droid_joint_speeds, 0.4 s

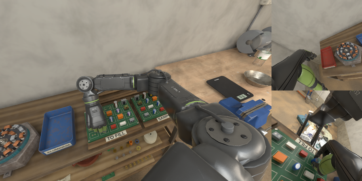R joints 69 33 -77 87 108 -100 -107, 395 -129 31, 1 3 -100, -95 32 0, 2, tips 16 34 123, 16 57 125, 6 45 63, -10 43 56, -21 42 51. L joints -10 119 26 104 105 -63 28, 461 372 329, 0 0 -100, -100 0 0, 96, tips 15 12 123, 21 -106 124, 4 -106 125, -13 -107 122, -28 -104 102. Torso joints 432. Base. Head -42 43. Camera 83 -53 544, 54 -48 -69, -66 -75 0

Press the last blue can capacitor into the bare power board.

[0.01, 0.00, 0.00, 0.02, -0.01, 0.00, 0.02, 0.90, -0.005, -0.077, 0.025, -0.014, 0.080, 0.029, 0.000, 0.000, 0.000, 0.000, 0.000, 0.000, 0.000, 0.000, 0.000, 0.01, 0.00, 0.00, 0.00, 0.00, 0.00, 0.00, 0.00, 0.000, 0.000, 0.000, 0.000, 0.000, 0.000, 0.000, 0.000, 0.000, 0.000, 0.000, 0.000, 0.000, 0.000, 0.000, 0.000, 0.000, 0.000, 0.000, 0.00, 0.00]
